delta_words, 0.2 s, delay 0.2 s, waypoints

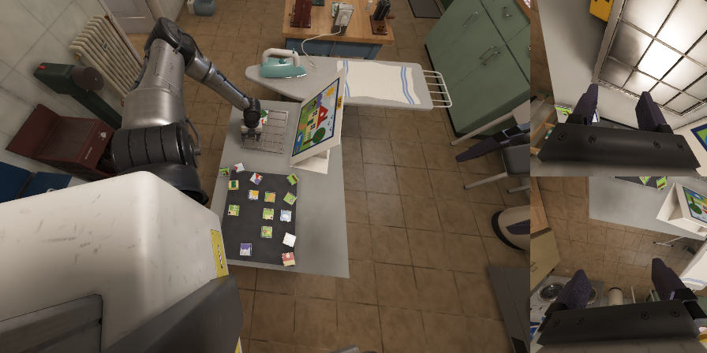R 317 225 73, 0 100 0, -26 0 97, 94. L -72 749 500, -11 99 -10, 99 11 7, 60. Base. Head 75 69. Camera 814, 0 93 36, 100 0 0

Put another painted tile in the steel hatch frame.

R right 0 L left 45 down 5 near 109 tipnear 4 ccw 10 tipright 2 B500500500 E500500
